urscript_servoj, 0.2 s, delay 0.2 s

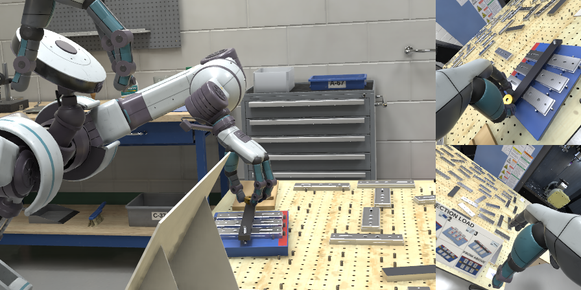R joints 32 116 32 52 112 -92 -22, 561 -809 444, 0 0 -100, 100 0 0, 119, tips 21 -14 152, 30 130 154, 6 130 155. L joints 149 36 -98 126 72 -73 76, 632 -24 70, 0 3 -100, -95 33 0, 20, tips 23 -39 152, 34 -78 154, 9 -80 153. Torso joints 273. Camera 944 -1650 521, -22 96 -19, 97 22 -6
servoj([0.5574, 2.0188, 0.5633, 0.9036, 1.9608, -1.6133, -0.3850]) # right
rq_move(0) # right
set_thumb([0.021, -0.014, 0.152]) # right
set_index([0.030, 0.130, 0.154]) # right
set_middle([0.006, 0.130, 0.155]) # right
servoj([2.6008, 0.6325, -1.7171, 2.2076, 1.2480, -1.2824, 1.3234]) # left
rq_move(212) # left
set_thumb([0.023, -0.039, 0.152]) # left
set_index([0.034, -0.078, 0.154]) # left
set_middle([0.009, -0.080, 0.153]) # left
set_torso([0.273])

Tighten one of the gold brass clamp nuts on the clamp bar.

servoj([0.5578, 2.0183, 0.5627, 0.9038, 1.9598, -1.6133, -0.3858]) # right
servoj([2.5369, 0.7393, -1.6851, 2.1212, 1.5454, -0.9557, 0.4872]) # left
rq_move(244) # left
set_thumb([0.023, -0.057, 0.146]) # left
set_index([0.032, -0.068, 0.151]) # left
set_middle([0.008, -0.069, 0.149]) # left
